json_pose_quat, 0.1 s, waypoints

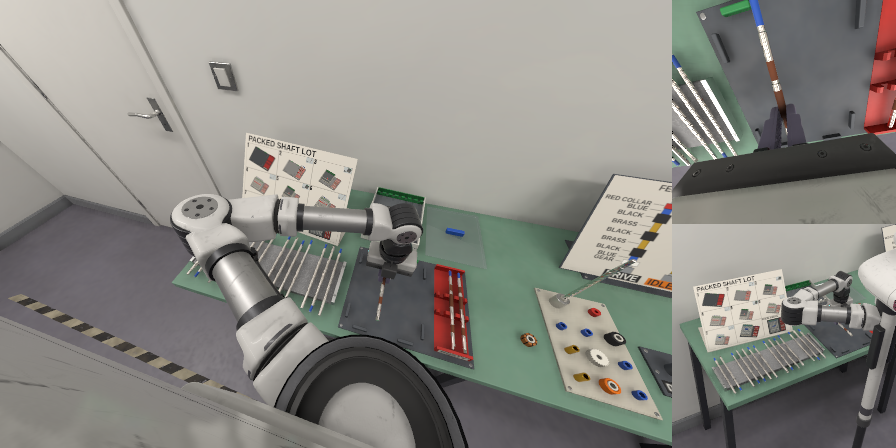R 567 -24 887, 0 0 -100, 0 -100 0, 9. Base. Head 16 49. Camera 245 22 1446, 64 18 -75, 28 -96 0
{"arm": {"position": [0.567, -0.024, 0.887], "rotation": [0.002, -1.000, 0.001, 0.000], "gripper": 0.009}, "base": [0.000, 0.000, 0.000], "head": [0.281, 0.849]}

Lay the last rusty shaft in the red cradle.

{"arm": {"position": [0.568, -0.080, 0.885], "rotation": [0.000, -1.000, -0.001, -0.001], "gripper": 0.000}, "head": [0.270, 0.847]}
